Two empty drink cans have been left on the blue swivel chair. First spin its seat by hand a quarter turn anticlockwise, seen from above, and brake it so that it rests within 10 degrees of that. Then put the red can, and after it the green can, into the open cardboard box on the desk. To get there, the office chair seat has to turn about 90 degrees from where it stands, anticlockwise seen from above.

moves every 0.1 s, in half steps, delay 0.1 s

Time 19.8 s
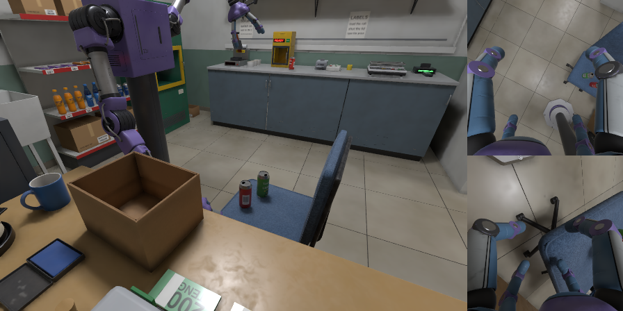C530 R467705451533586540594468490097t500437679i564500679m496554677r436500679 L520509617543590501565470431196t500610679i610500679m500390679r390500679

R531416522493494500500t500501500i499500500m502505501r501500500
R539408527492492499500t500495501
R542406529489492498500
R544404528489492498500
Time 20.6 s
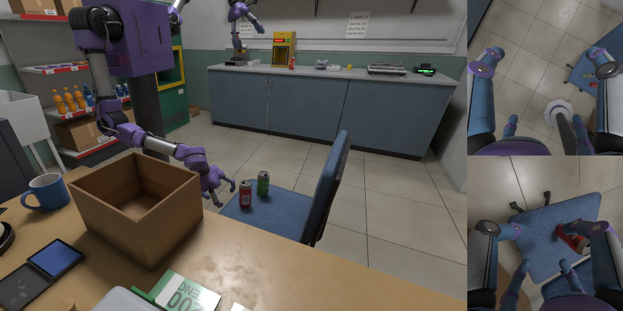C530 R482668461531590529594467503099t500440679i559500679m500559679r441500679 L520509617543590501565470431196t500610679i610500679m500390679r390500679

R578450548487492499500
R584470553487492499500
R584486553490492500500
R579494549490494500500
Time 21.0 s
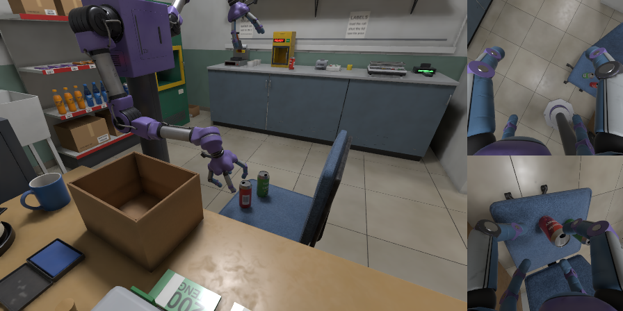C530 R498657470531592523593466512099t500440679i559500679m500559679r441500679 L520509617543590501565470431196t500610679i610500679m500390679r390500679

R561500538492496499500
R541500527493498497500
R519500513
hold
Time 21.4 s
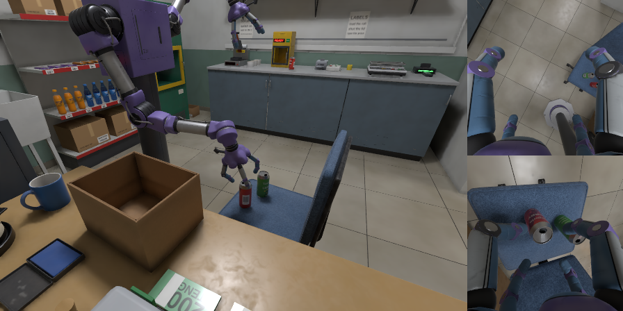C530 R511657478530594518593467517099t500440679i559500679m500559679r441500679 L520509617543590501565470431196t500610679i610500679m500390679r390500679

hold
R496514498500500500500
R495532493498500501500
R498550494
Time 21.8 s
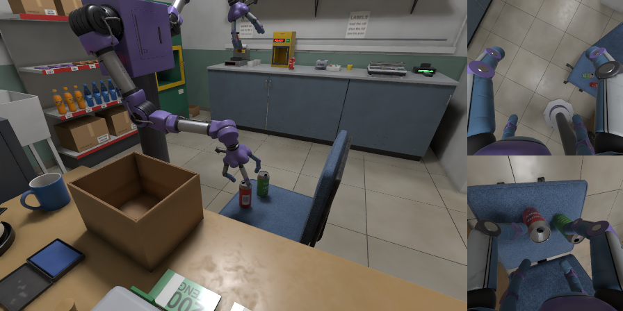C530 R512658479530594518593467517099t500440679i559500679m500559679r441500679 L520509617543590501565470431196t500610679i610500679m500390679r390500679

R502562499497500500500t500506500i495500500m500494500r506500500
R504568502t500512500i489500500m500488500r512500500
R507564503t500512500i488500500m500488500r512500500
R507550503t500512500i489500500m500488500r512500500
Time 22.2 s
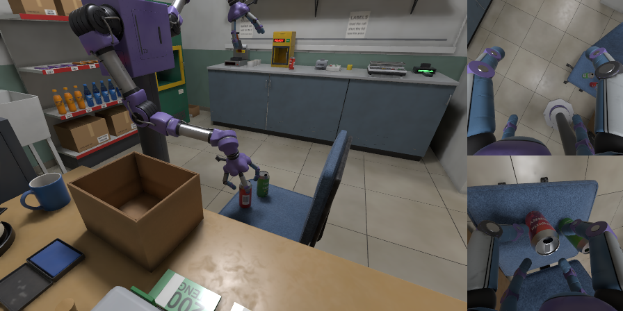C530 R512672478530594517593467518083t500449679i552500679m500552679r448500679 L520509617543590501565470431196t500610679i610500679m500390679r390500679

R504534502t500512500i489500500m500488500r512500500
R503518500t500512500i489500500m500488500r512500500
Rt500499500i496500500m500500499r512500500
Rt500502499i498500499m500494497r501500499
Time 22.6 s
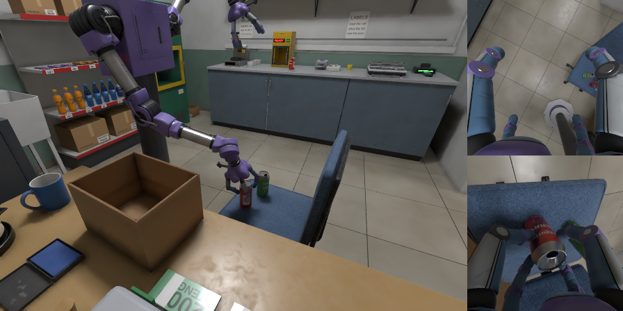C530 R513678479530594517593467518065t500460679i543500679m500544680r460500679 L520509617543590501565470431196t500610679i610500679m500390679r390500679

Rt500505498i493500497m500488496r505500497
Rt500509497i488500495m500485495r508500495
R500498500t500509497i487500496m500484495r510500496
R500478500
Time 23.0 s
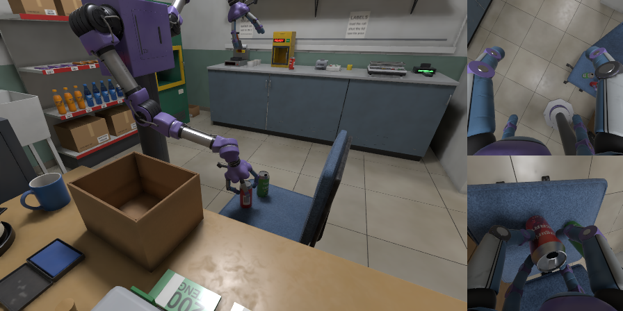C530 R513678479530594516593467518064t500460679i542500679m500543679r461500678 L520509617543590501565470431196t500610679i610500679m500390679r390500679

R498454501i488501496m501486495
R493430497
R487416492
R487424492
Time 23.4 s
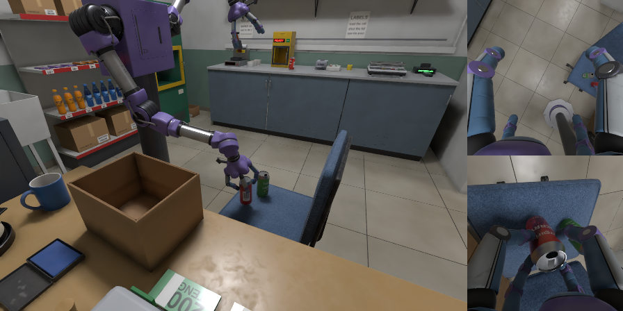C530 R512670478530594516593467518063t500460679i542499679m500542679r461499678 L520509617543590501565470431196t500610679i610500679m500390679r390500679

R491444494
R496472498
hold
R500500500
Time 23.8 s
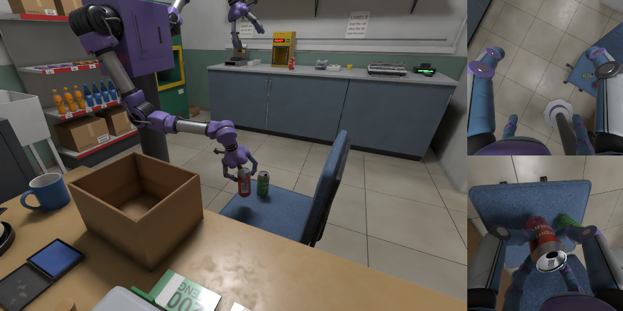C530 R510657477531594516593467517063t500460679i542499679m500542679r461499678 L520509617543590501565470431196t500610679i610500679m500390679r390500679

hold
hold
R498480494
R494458485501504502500
R484436467501514502500
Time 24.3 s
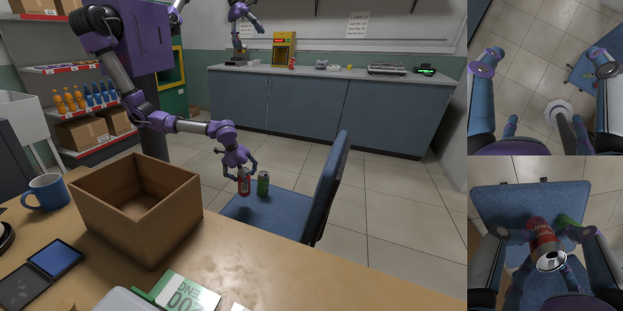C530 R510656477530594516593467517063t500460679i542499679m500542679r461499678 L520509617543590501565470431196t500610679i610500679m500390679r390500679

R472424451501524502500
R466418441500530500500
R465416437501532502500
R464416435501534502500
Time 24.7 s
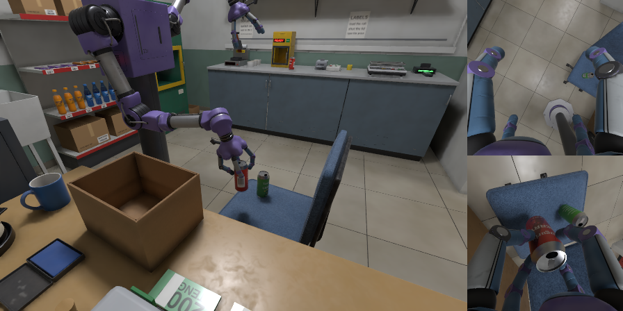C530 R505641467532594512594467503063t500460679i542499679m500542679r461499678 L520509617543590501565470431196t500610679i610500679m500390679r390500679

R465414434501534502500t500510496m501487496r510501496
R464414435501534502500
R464414435501534502500
R464416435501534502500
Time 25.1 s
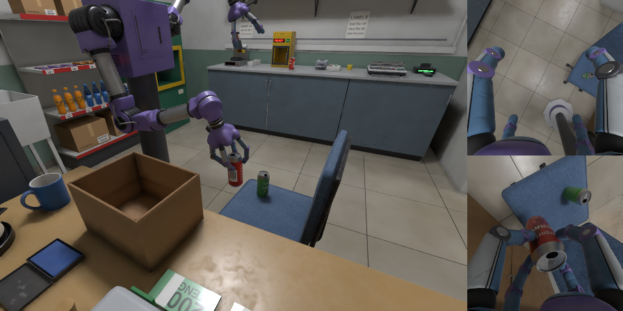C530 R498622454534594504592467480063t500460679i542500679m500542679r461499678 L520509617543590501565470431196t500610679i610500679m500390679r390500679

R465416434501534502500
R465414434501534502500
R465414434500534503500
R464414432501534504500
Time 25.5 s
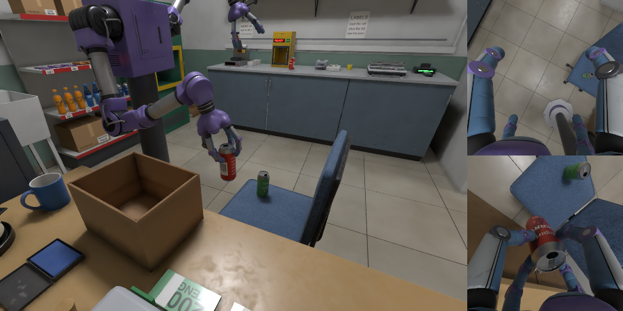C530 R490605440534594496584468457063t500460679i542500679m500542679r461500678 L520509617543590501565470431196t500610679i610500679m500390679r390500679

R465414434502534503500
R465414434501534502500
R464414435501534502500
R464414432501534502500
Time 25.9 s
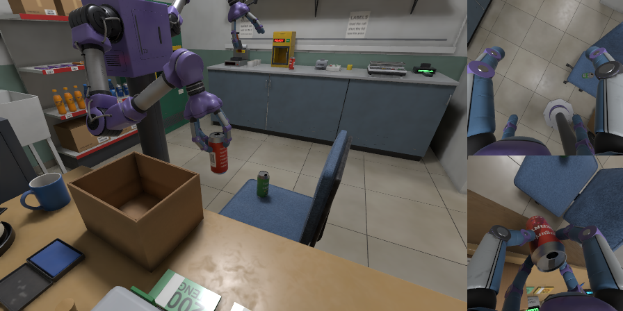C530 R482587426531594489572469438063t500460679i542500679m500542679r461500678 L520509617543590501565470431196t500610679i610500679m500390679r390500679

R464414432501534502500
R465414434501534502500
R465414434501534502500
R462418429501534502500
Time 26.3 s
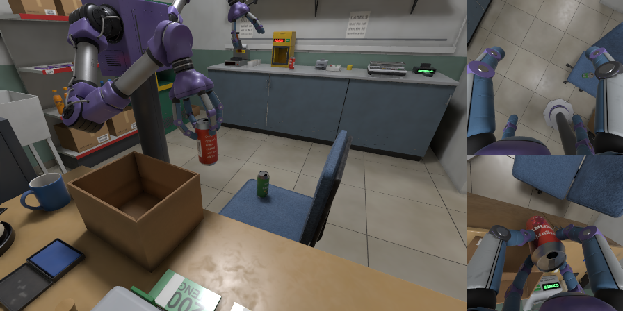C530 R475569412527595482554470422063t500460679i542500679m500542679r461500678 L520509617543590501565470431196t500610679i610500679m500390679r390500679

R459424426500536503500
R458436420500536503500
R456448414501538502500
R450462408500538500500
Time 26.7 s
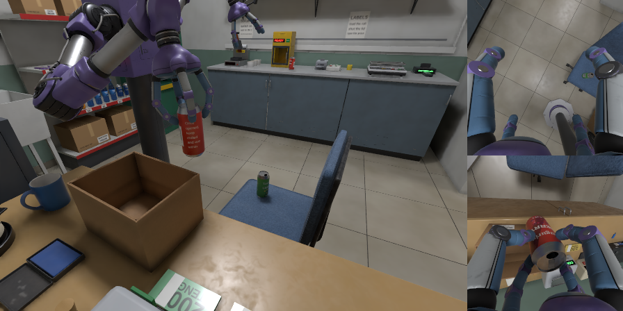C530 R467553397520595476533470410063t500460679i542500679m500542679r461500678 L520509617543590501565470431196t500610679i610500679m500390679r390500679

R447474405500536500500
R448488402500534500500
R448498402500534500500
R449504404500532500500
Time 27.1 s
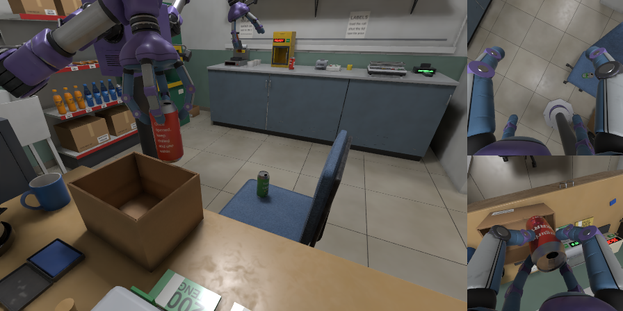C530 R455547377513595472508471405063t500460679i542500679m500542679r461500678 L520509617543590501565470431196t500610679i610500679m500390679r390500679

R453504410500530500500
R463502428500524500500
R475502451500516500500
R487502475498508501500
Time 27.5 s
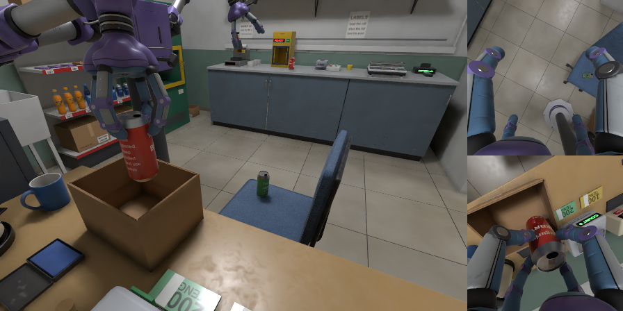C530 R445548357506595471485472405063t500460679i542500679m500542679r461500678 L520509617543590501565470431196t500610679i610500679m500390679r390500679

hold
hold
hold
R496520505500506500500
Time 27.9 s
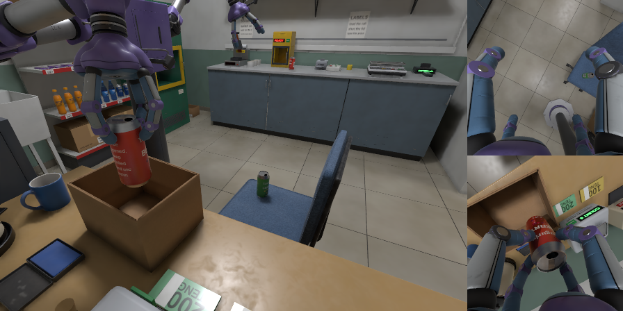C530 R444548355505595470484471406063t500460679i542500679m500542679r461500678 L520509617543590501565470431196t500610679i610500679m500390679r390500679

R493544507500510500500
R494568509500512500500
R496584508500510500500t500509497i487501495m502487496r509501497
R496598505
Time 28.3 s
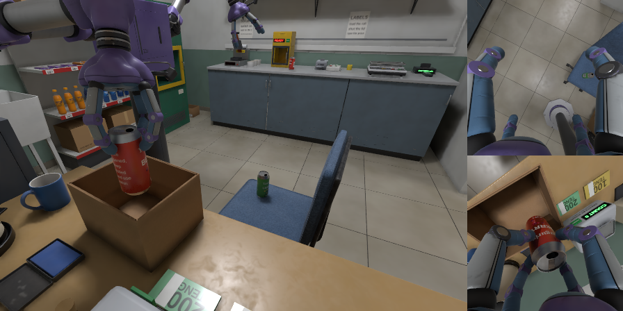C530 R442556356502595469478471407063t500460679i542500679m500542679r461500678 L520509617543590501565470431196t500610679i610500679m500390679r390500679

R497602502
R500600500
R503598500
R503582500
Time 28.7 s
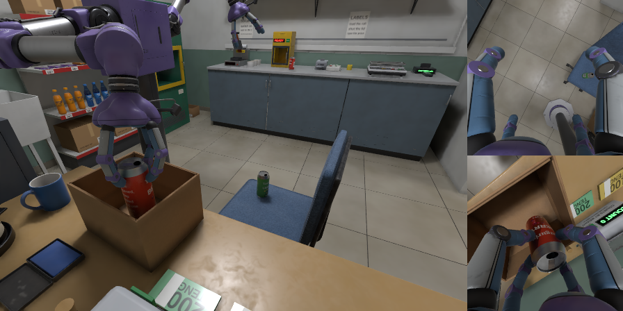C530 R441577357502595470476471407063t500460679i542500679m500543679r461500678 L520509617543590501565470431196t500610679i610500679m500390679r390500679

R500562500
R500544500
R500534500t500507497i490501496m501489497r507500497
R501520502t500503499i496501499m500496499r503500499
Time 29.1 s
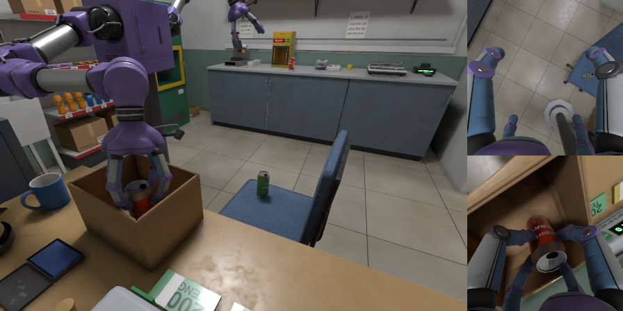C530 R442591357502595470476471407063t500460679i542500679m500543679r461500678 L520509617543590501565470431196t500610679i610500679m500390679r390500679

Rt500499500i501500500m500501500r499500500
Rt500497500i503500500m500503500r497500500
Rt500495500i505499500m500504500r495500500
Rt500492500i507500500m500506499r491500500
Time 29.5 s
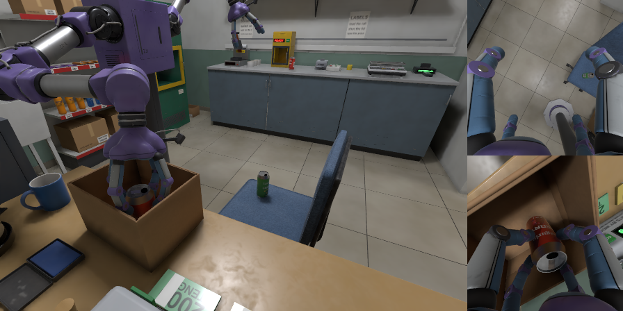C530 R442594357502595470476471407067t500459679i543500679m500545680r459500678 L520509617543590501565470431196t500610679i610500679m500390679r390500679

Rt500494500i504500500m500504499r493500500
Rm500502499
hold
Rm500499500
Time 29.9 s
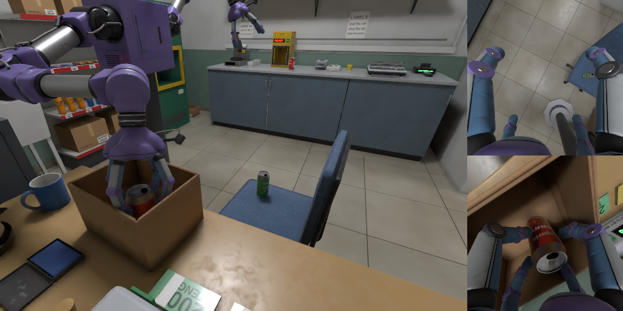C530 R442594357502595470476471407078t500451679i549500679m500549678r451500678 L520509617543590501565470431196t500610679i610500679m500390679r390500679

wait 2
R500486500500494503500
R500470500499486506500
R502450499500476507500
R502438499500468510500
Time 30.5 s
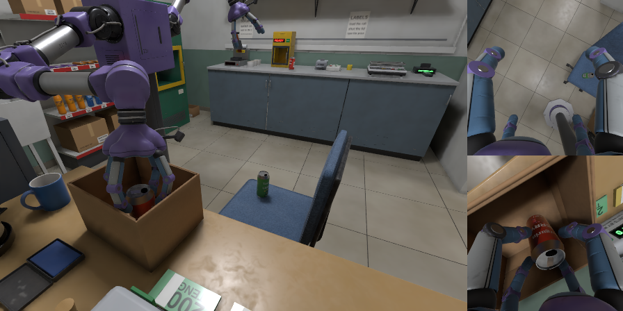C530 R442591357502595469481470406078t500451679i549500679m500549679r451500678 L520509617543590501565470431196t500610679i610500679m500390679r390500679

R502430499498464511500
R501428502498464511500t500494500i507500500m500507500r493500500
R503432505500464510500t500489500i511500500m500511500r489500500
R510438510500464510500
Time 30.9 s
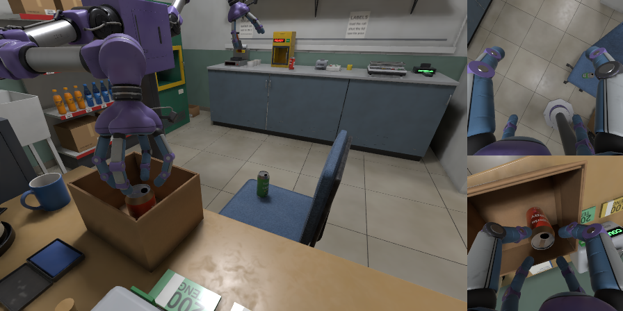C530 R442577357502595469507468405080t500450679i550500679m500550679r450500678 L520509617543590501565470431196t500610679i610500679m500390679r390500679

R517448520500462510500
R525458531499462508500
R536474543498462504500
R547488555497462502500
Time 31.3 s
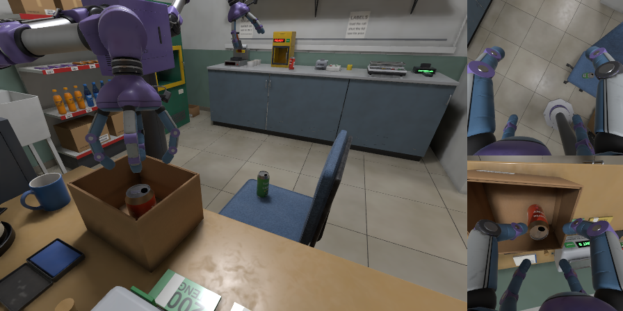C530 R446566361504595469535469411099t500440679i559500679m500559679r441500678 L520509617543590501565470431196t500610679i610500679m500390679r390500679

R554498565496462501500
R559504569497462500500
R558508572497462500500
R558512572496462498500
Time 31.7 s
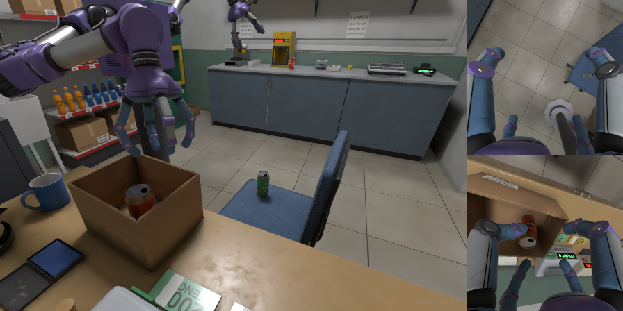C530 R457564374513594469558468425100t500440679i560500679m500559679r440500678 L520509617543590501565470431196t500610679i610500679m500390679r390500679

R555518571496462498500
R553524571497462500500
R553532571497462500500
R551538572498462497500
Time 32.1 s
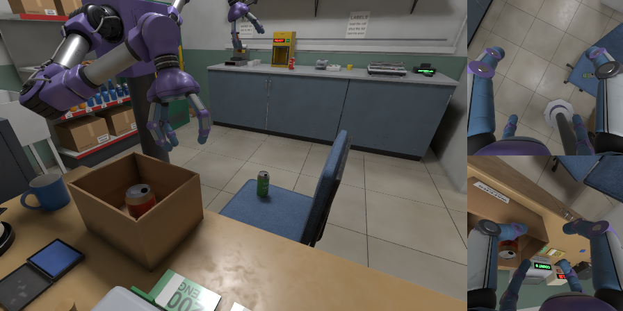C530 R469567389522594472577466445100t500440679i560500679m500559679r440500678 L520509617543590501565470431196t500610679i610500679m500390679r390500679

R548544571498462497500
R545550571498462497500
R545556571498462497500
R544562572498462497500
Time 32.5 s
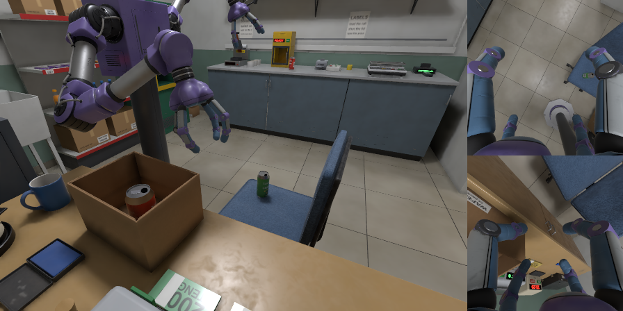C530 R479576404531593478588464470100t500440679i560500679m500559679r440500678 L520509617543590501565470431196t500610679i610500679m500390679r390500679

R543564570499460496500
R544562569499460496500
R544562569498462497500
R544562572498462497500
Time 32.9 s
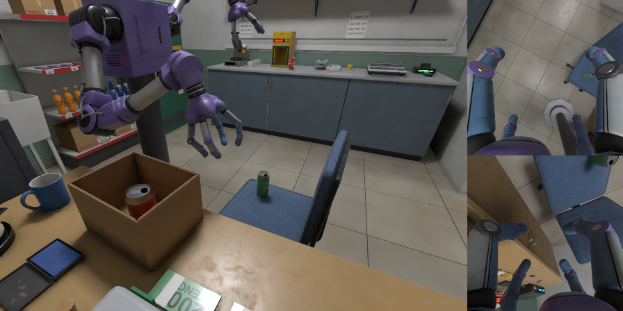C530 R489589419538592487592462496100t500440679i560500679m500559679r440500678 L520509617543590501565470431196t500610679i610500679m500390679r390500679

R545562574498462494500
R544562572498462494500
R545566574498462494500
R544568576498462494500
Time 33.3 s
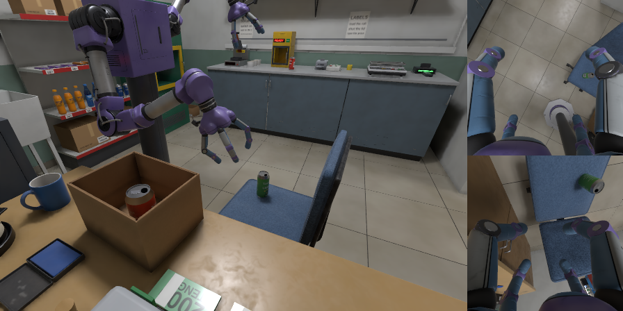C530 R499603435542591497588459523100t500440679i560500679m500559679r440500678 L520509617543590501565470431196t500610679i610500679m500390679r390500679

R546568578499462491500
R546566578499464491500
R546568578500464490500
R546568578500466490500
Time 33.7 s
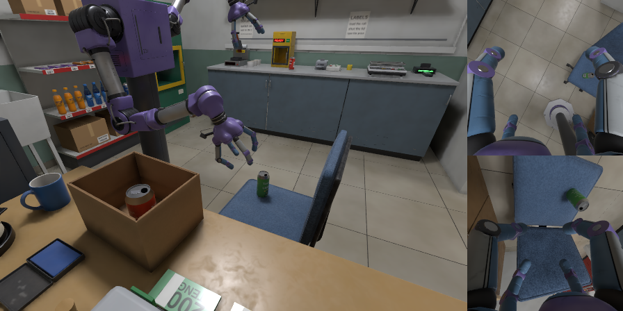C530 R508617452546588508577456546100t500440679i560500679m500559679r440500678 L520509617543590501565470431196t500610679i610500679m500390679r390500679

R543568578499468488500
R543568578501468487500
R543570578501466487500
R544568576501468487500
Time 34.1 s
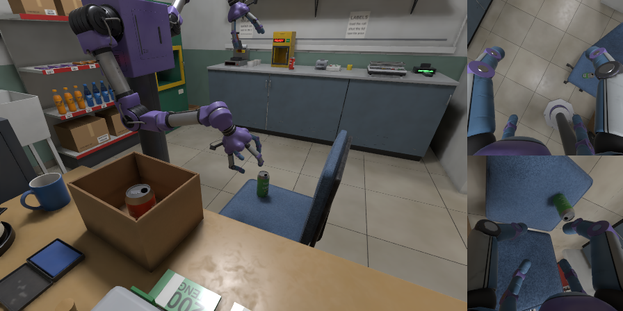C530 R518631469549585520559451564100t500440679i560500679m500559679r440500678 L520509617543590501565470431196t500610679i610500679m500390679r390500679

R546568578499468488500
R543568578499468488500
R543566575502470489500
R540562570502472489500
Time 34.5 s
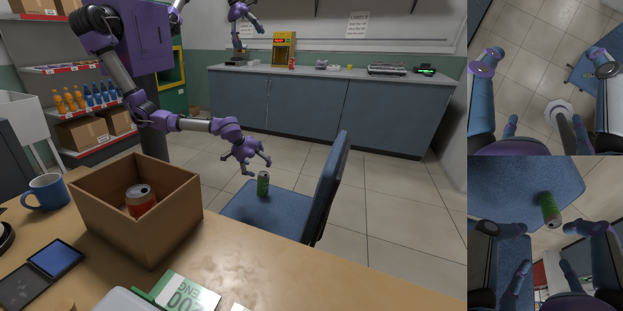C530 R528646486549581533537447576100t500440679i560500679m500560679r440500678 L520509617543590501565470431196t500610679i610500679m500390679r390500679

R532548556501478492500
R521534537500484493500
R512518516499492496500
hold
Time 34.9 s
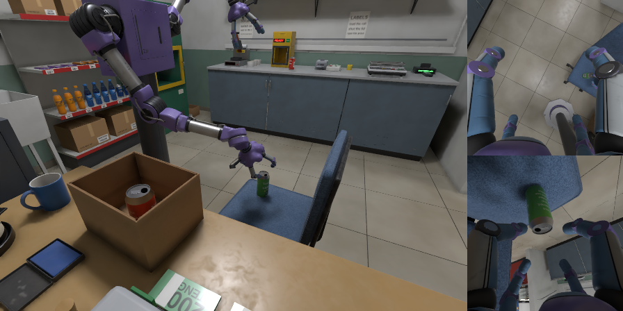C530 R534656499547578542520444581100t500440679i560500679m500559679r440500678 L520509617543590501565470431196t500610679i610500679m500390679r390500679

hold
hold
R499500498
R500502500
R504516502497500502500
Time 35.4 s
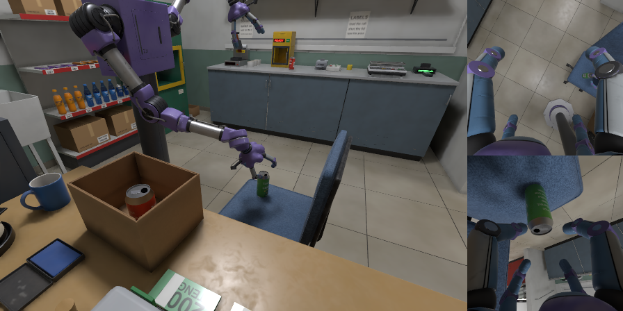C530 R535657499547577542519444581100t500440679i560500679m500559679r440500678 L520509617543590501565470431196t500610679i610500679m500390679r390500679

R508536504491500504500
R513556508485500506500
R514568510480500507500t500506500i494500500m500494500r505500500
R514568510476502507500t500512500i488500500m500488500r511500500
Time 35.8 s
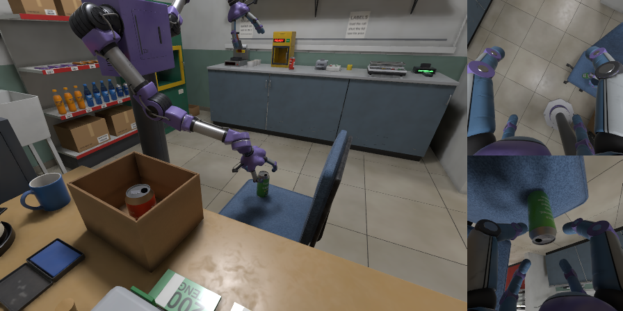C530 R537666500545582536521451585099t500440679i560500679m500559679r440500678 L520509617543590501565470431196t500610679i610500679m500390679r390500679

R512558506476502507500t500512500i488500500m500488500r511500500
R509540506479500505500t500512500i488500500m500488500r511500500
R507526503483500504500t500512500i488500500m500488500r511500500
R502512503t500512500i488500500m500488500r511500500
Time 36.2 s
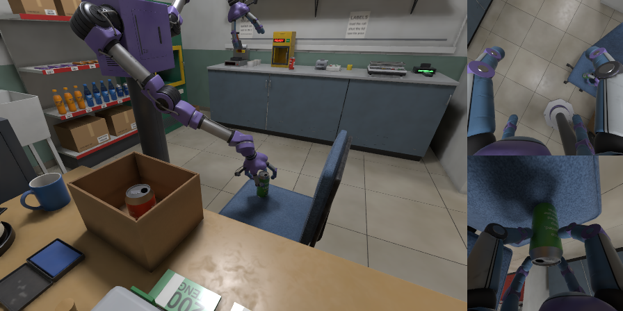C530 R539677501541588524522465591070t500456679i546500679m500545679r453500678 L520509617543590501565470431196t500610679i610500679m500390679r390500679

Rt500499500i496500500m500501500r511500500
Rt500502499i496499498m501495498r503500499
Rt500506497i491499496m500489495r506500496
Rt500510497i487499495m500485495r510500495
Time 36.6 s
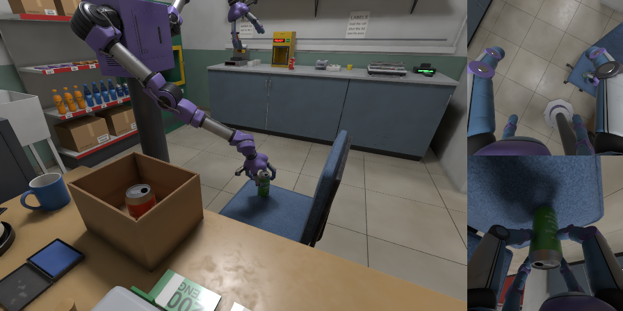C530 R539678501540589521523468592066t500458679i543501679m500544679r458500680 L520509617543590501565470431196t500610679i610500679m500390679r390500679

hold
R502490499504500499500t500509497m500488496
R500476497510500497500
R495458496520500493500
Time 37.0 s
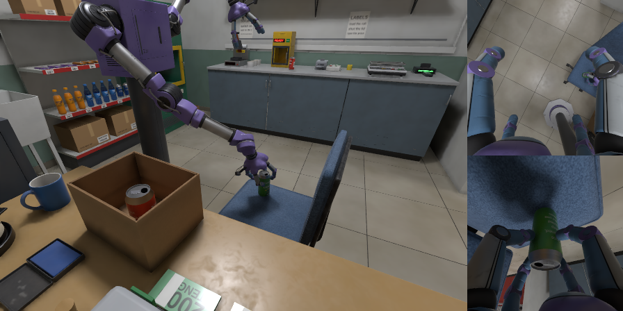C530 R539676501540589523523466591063t500459679i542500679m500542678r458500678 L520509617543590501565470431196t500610679i610500679m500390679r390500679

R489444495525500490500
R486432490525500490500
R482432488523500491500
R484446492518500494500
